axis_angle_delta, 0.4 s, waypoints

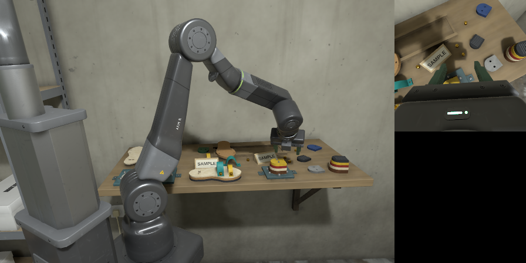R 547 -301 80, 62 7 -78, 11 -99 0, 68. Base. Camera -356 -433 461, 82 48 -32, 49 -87 -6

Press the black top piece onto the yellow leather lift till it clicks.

position: 6.9 -3.1 -1.7; rotation: 0.01 0.07 -1.00 27.7; gripper: 6.1
base: 0.0 0.0 0.0
